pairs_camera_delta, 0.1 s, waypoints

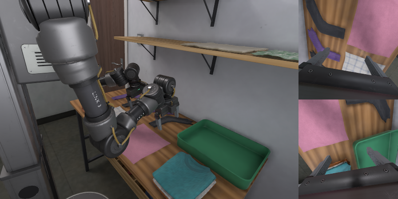R 95 106 782, 15 82 55, 75 -46 48, 110. L -57 23 942, 15 82 55, -75 46 -48, 110. Base. Camera 585, 5 -91 -41

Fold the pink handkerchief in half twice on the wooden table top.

R: position x=-4 y=-7 z=+14 rotation rx=+0.1 ry=-1.4 rz=-0.6 | L: position x=-9 y=-5 z=+10 rotation rx=+0.1 ry=-1.4 rz=-0.6 | base forward=+0 left=+0 turn_left=-0.6
